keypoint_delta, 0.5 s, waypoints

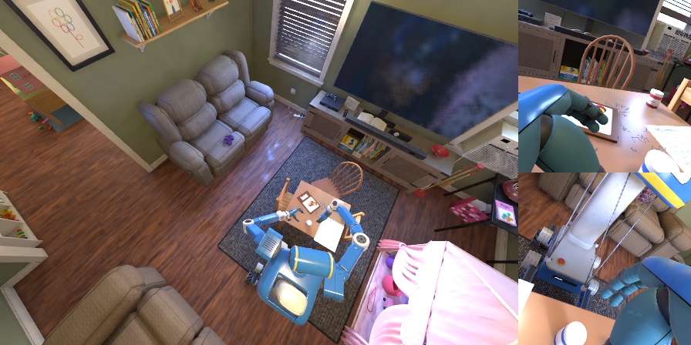R 601 1543 336, 1 100 0, -80 1 -60, 74, tips 15 2 125, 21 92 126, 4 92 125. L 443 1673 383, 77 50 -38, -48 7 -87, 79, tips 15 1 125, 21 -94 126, 4 -94 125. Base. Camera 2292, 2 89 46, 100 -3 0

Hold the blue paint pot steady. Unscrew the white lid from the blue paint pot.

R470523498513500404481499594t500500500i500500500m500500500 L496530494510471487508484499t500499500i500500500m500500500 B500500500
